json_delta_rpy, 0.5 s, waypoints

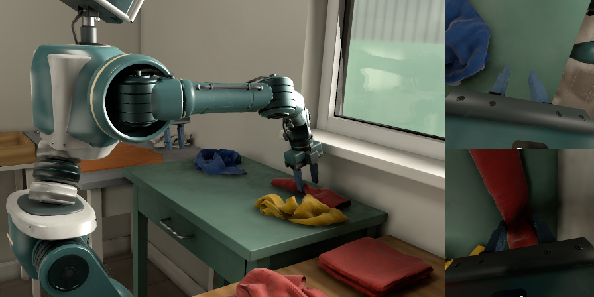R 646 -135 862, 29 -1 -96, 96 1 29, 50. L 405 259 912, 0 -26 -97, -100 -1 0, 36. Base. Camera -340 -1106 1291, 55 80 -24, 83 -56 4

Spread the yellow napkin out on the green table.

{"right": {"position": {"x": -17.4, "y": -1.2, "z": 40.0}, "rotation": {"roll": 0.2, "pitch": 3.5, "yaw": -0.4}}, "left": {"position": {"x": -0.1, "y": -0.1, "z": 0.0}}}
